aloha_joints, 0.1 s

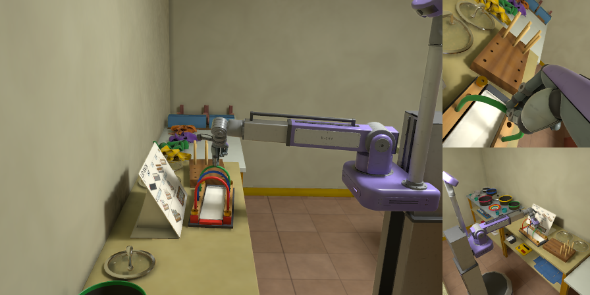R joints 8 91 158 -37 -87 85, 693 -200 1024, 1 -1 -100, -4 -100 0, 0, tips 15 43 121, 23 52 120, 7 52 124, -8 30 72, -17 31 64. Torso joints 707. Base. Camera 713 1623 1659, -2 -96 -29, -100 2 2
[0.139, 1.595, 0.158, -0.646, -1.523, 1.480, 0.00, 0.015, 0.043, 0.121, 0.023, 0.052, 0.120, 0.007, 0.052, 0.124, -0.008, 0.030, 0.072, -0.017, 0.031, 0.064, 0.707, 0.000, 0.000, 0.000]

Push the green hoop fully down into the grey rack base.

[0.140, 1.612, 0.158, -0.643, -1.535, 1.469, 0.00, 0.015, 0.038, 0.121, 0.024, 0.059, 0.122, 0.007, 0.057, 0.123, -0.008, 0.030, 0.075, -0.017, 0.031, 0.066, 0.706, 0.000, 0.000, 0.000]
